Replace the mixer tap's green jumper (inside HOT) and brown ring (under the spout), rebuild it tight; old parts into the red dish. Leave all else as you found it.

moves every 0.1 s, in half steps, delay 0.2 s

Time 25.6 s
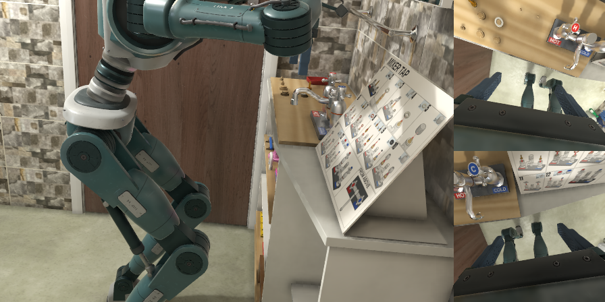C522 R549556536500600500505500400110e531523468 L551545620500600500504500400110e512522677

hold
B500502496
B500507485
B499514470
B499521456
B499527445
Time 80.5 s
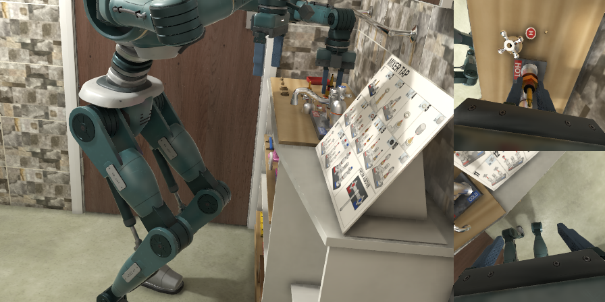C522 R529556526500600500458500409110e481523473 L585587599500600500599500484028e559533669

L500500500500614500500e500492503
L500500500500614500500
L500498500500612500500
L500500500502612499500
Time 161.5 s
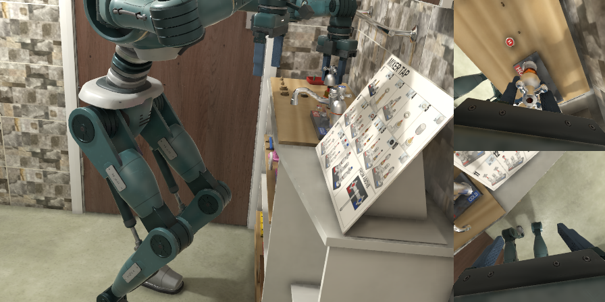C522 R529556526500600500458500409110e481523473 L585578599500600500567500426040e560533669

L500508500
L500508500
L500510500
L500512500
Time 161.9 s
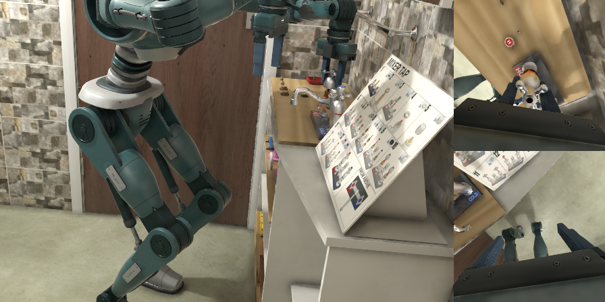C522 R529556526500600500458500409110e481523473 L585580599500600500567500426040e560534669

L500510500
L500510500
L500510500
L500510500
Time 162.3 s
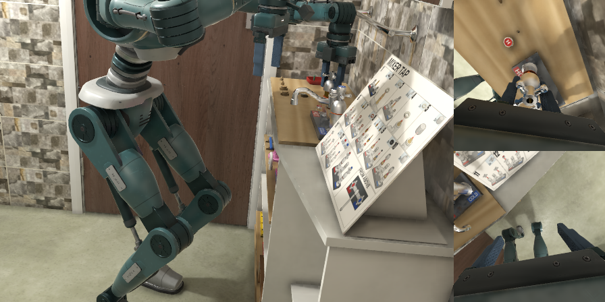C522 R529556526500600500458500409110e481523473 L585583599500600500567500426040e559535669

L500508500
L500508500
L500510500
L500510500
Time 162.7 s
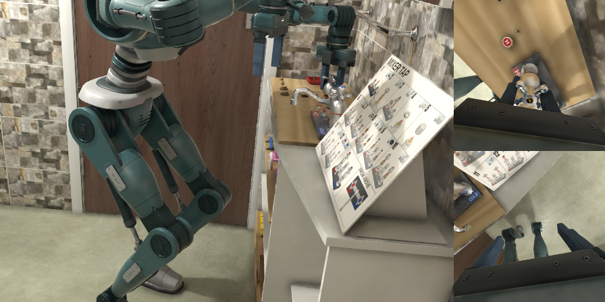C522 R529556526500600500458500409110e481523473 L585585599500600500567500426040e559536669

L500510500
hold
hold
hold
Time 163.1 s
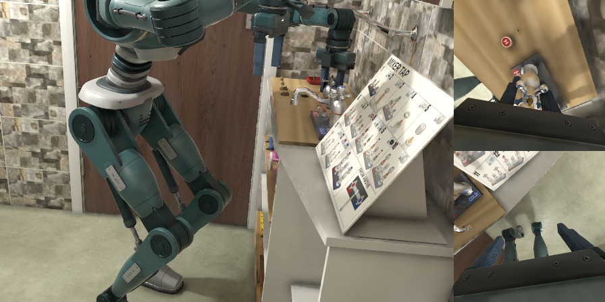C522 R529556526500600500458500409110e481523473 L585587599500600500567500426040e559537669

L500502500500500500522
hold
L500500500
hold
hold
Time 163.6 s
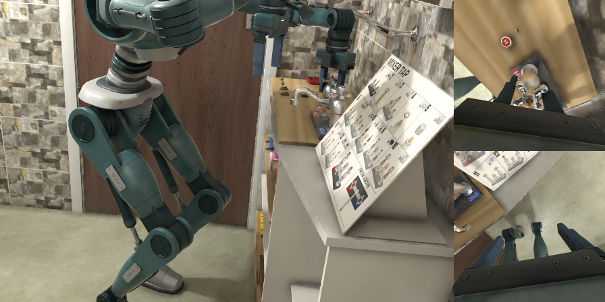C522 R529556526500600500458500409110e481523473 L585587599500600500567500426053e559537669

hold
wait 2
L498476501
L498450501
L500424500e504464499
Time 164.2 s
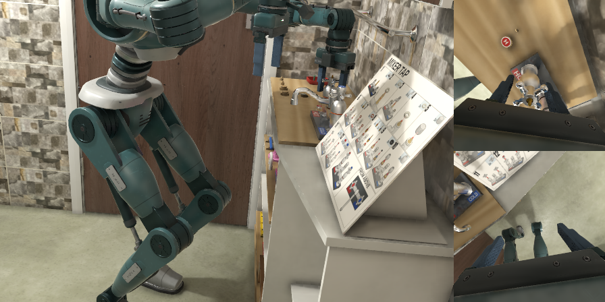C522 R529556526500600500458500409110e481523473 L585586599500600500567500426062e559536670

L500410500500500500474
L498420510
L498446523
L499480545
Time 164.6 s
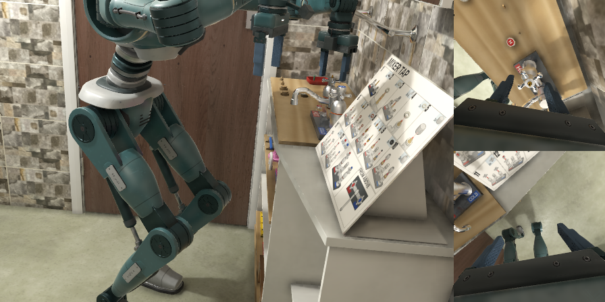C522 R529556526500600500458500409110e481523473 L585570599501600500567499426055e560529669

L498510562
L498544572
L500568568
L498584557
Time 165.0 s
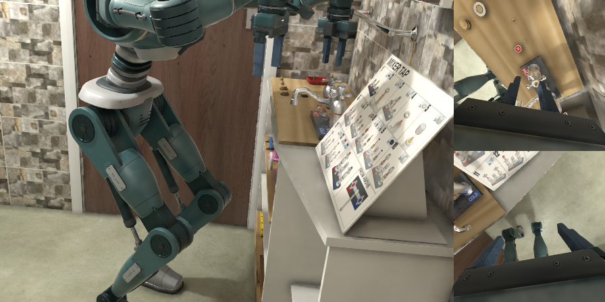C522 R529556526500600500458500409110e481523473 L585566608500600500567499426036e557529676

L499592543
L499598530e479520525
L500596518
L501578507
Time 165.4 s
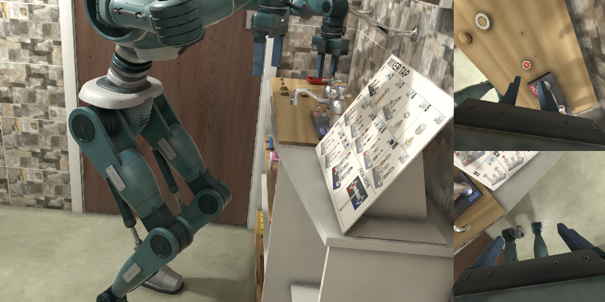C522 R529556526500600500458500409110e481523473 L585583620500600500567499426036e550534687

L500556503
L500528500
L500510500
hold
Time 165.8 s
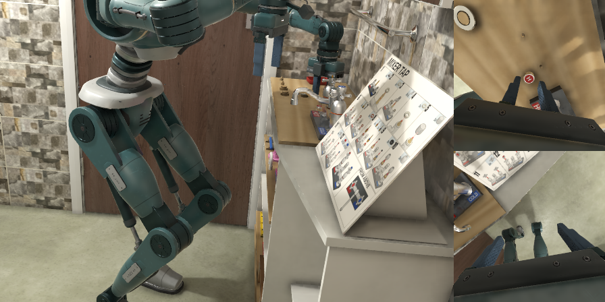C522 R529556526500600500458500409110e481523473 L585600622500600500567500426036e549538688

hold
L499510498
L499520498
L500526500
L500524500
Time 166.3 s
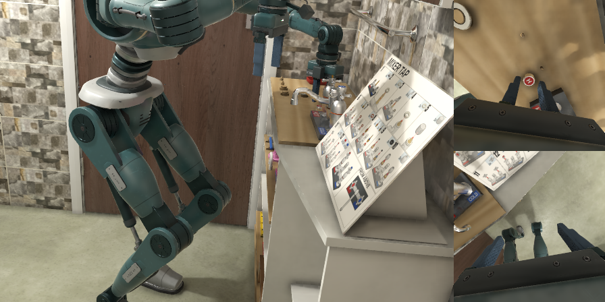C522 R529556526500600500458500409110e481523473 L585602622500600500567499426036e549539688

L500514500
hold
hold
L500500500500498500477
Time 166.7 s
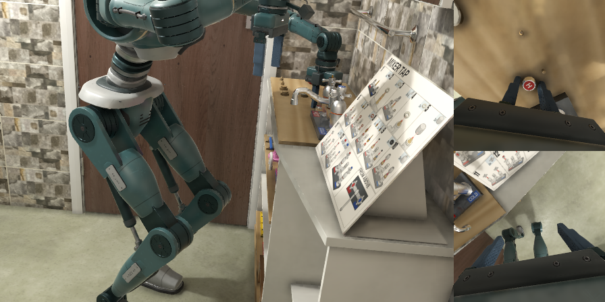C522 R529556526500600500458500409110e481523473 L585607622500600500567500426036e549540688

hold
hold
hold
hold
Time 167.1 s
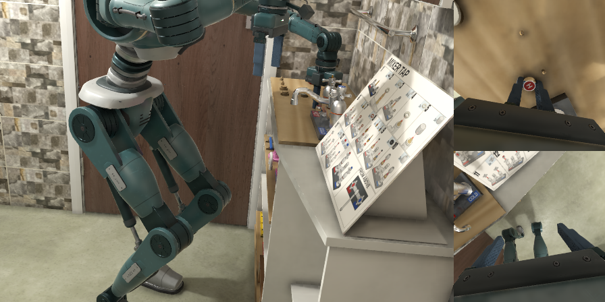C522 R529556526500600500458500409110e481523473 L585607622500600500568500426025e549540688

hold
L500474500500494500500
L499444498500486500500
L499414493500482500500
L501400486500480500500
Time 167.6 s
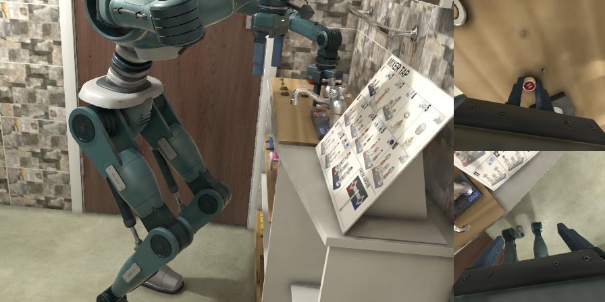C522 R529556526500600500458500409110e481523473 L585601622500600500571499430024e549539688

L502394475500480500500e519466482
L500398463501480502500
L501406449501480502500
L503416435500480500500
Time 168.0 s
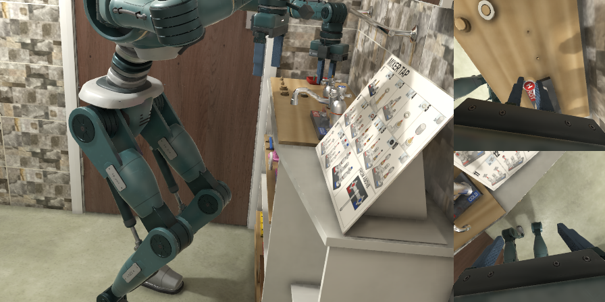C522 R529556526500600500458500409110e481523473 L585579617500600500581500441024e552532685

L502442425500480500500
L502468425500480500500
L502500446500484500500
L502520475499488498500
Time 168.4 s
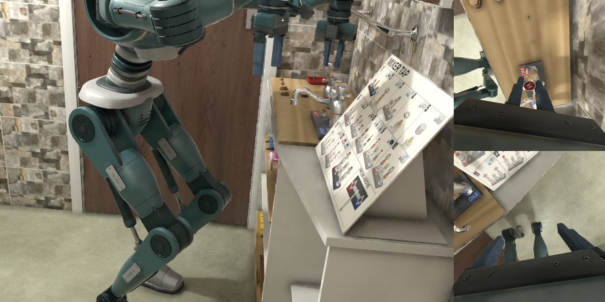C522 R529556526500600500458500409110e481523473 L585567604500600500588500452024e558529674

L501520492
hold
hold
hold
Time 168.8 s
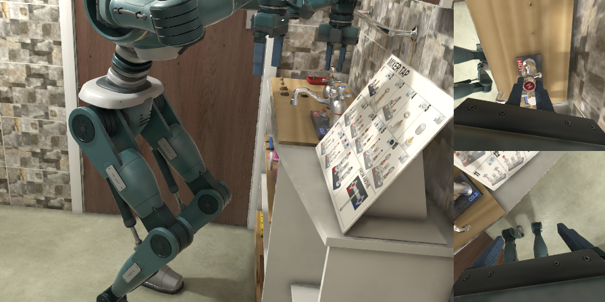C522 R529556526500600500458500409110e481523473 L585569599501600500591499459024e560530668

hold
L501504502
L501508502
L501510502
L500510500
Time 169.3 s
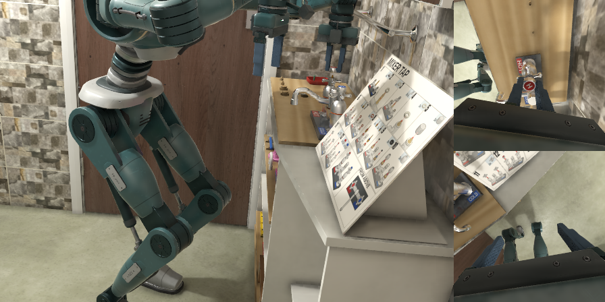C522 R529556526500600500458500409110e481523473 L585570599501600500591499458024e560530668

L500510500
L500510500
L500510500
L500510500
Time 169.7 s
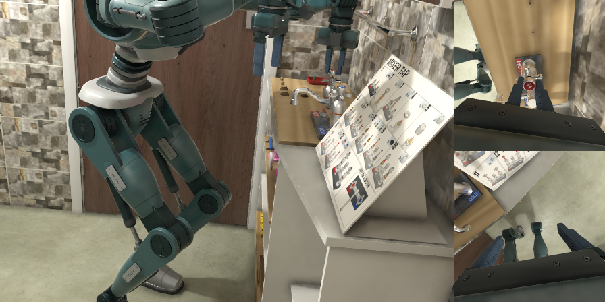C522 R529556526500600500458500409110e481523473 L585572599501600500591499458024e560531668

L500506500
hold
L500504500498500501500
hold
hold
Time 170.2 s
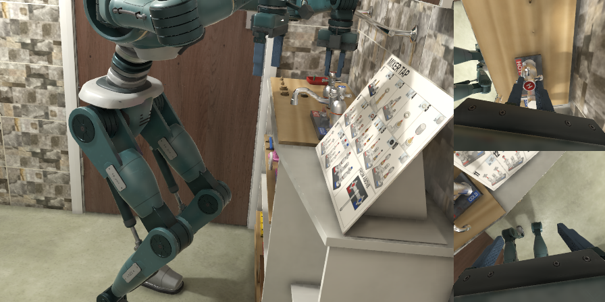C522 R529556526500600500458500409110e481523473 L585573599500600500591500458024e560532668

L500504500500546500500e500496500
L500504500500592500500
L500504500500612500500
L500504500502614499500
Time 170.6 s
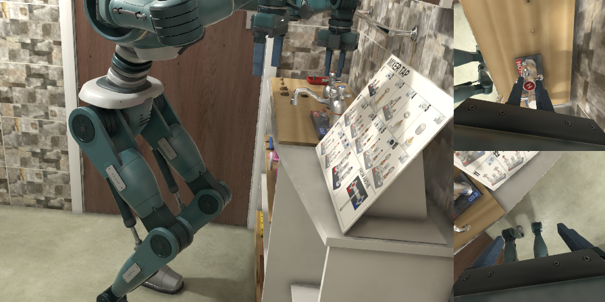C522 R529556526500600500458500409110e481523473 L585573599500600500585500448024e560532669

L500502500502614499500e500494503
L500502500500614500500
L500502500500614500500
L500502500502614499500
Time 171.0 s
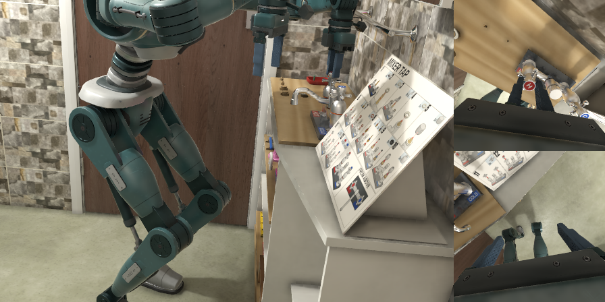C522 R529556526500600500458500409110e481523473 L585573599500600500519500402024e560531669

L500502500502612499500e500496500
L500502500502614499500
L500502500502614499500
L500502500502614499500
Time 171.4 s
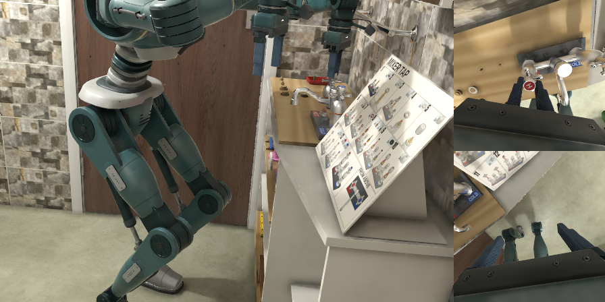C522 R529556526500600500458500409110e481523473 L585573599500600499440500420024e560531669

L500502500502612499500e500494503
L500502500502612499500
L500502500502612499500
L500500500500612500500
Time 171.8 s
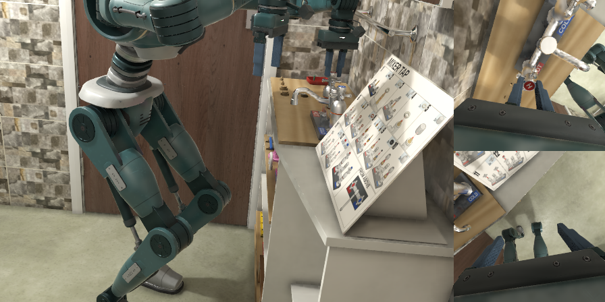C522 R529556526500600500458500409110e481523473 L585573599500600500400500491024e560530669

L500500500500612500500
L500500500499606498500e500494500
L500500500499568498500
hold
